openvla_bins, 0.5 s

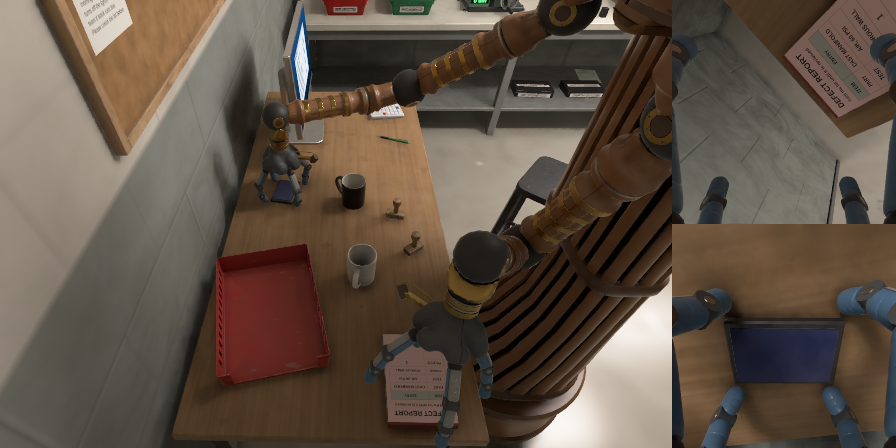R -174 -119 1386, 1 70 72, -83 40 -38, 134, tips 0 -77 179, 77 0 179, 0 77 179, -77 0 179. L 173 297 755, -18 87 45, 0 -46 89, 195, tips 0 110 179, 110 0 179, 0 -110 179, -110 0 179. Camera 1670, -1 -69 -72

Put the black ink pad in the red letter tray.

128 128 128 128 128 128 154 128 136 127 121 128 127 128 121 127 135 128 127 128 128 128 128 128 128 255 128 128 128 128 128 128 128 128 128 128 128 128
